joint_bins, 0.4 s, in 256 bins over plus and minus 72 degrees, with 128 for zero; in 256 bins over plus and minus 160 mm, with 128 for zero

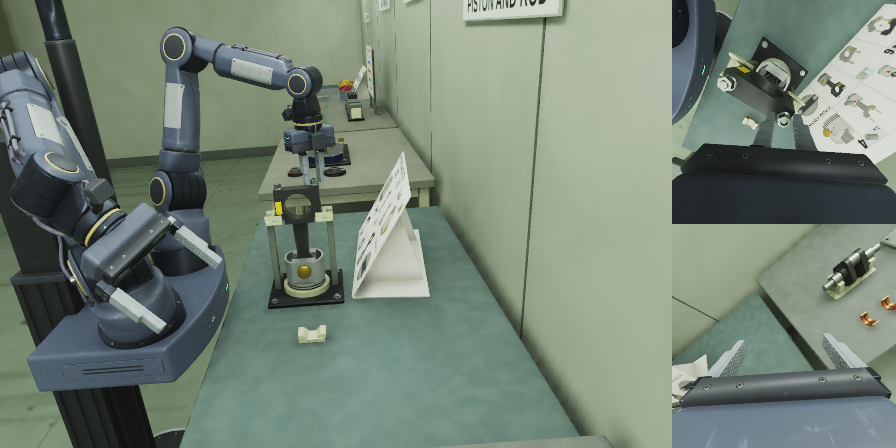R joints 57 -42 -5 136 38 42 126, 253 -397 324, 73 -18 -66, -46 -84 -29, 110. L joints -39 14 -23 99 -14 74 141, 405 155 303, 0 0 -100, 87 50 0, 26. Torso joints 493. Base. Camera 472 -968 631, -2 93 -37, 100 -1 -8

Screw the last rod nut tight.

128 128 128 128 128 128 128 255 128 128 128 128 128 128 128 0 128 128 128 128
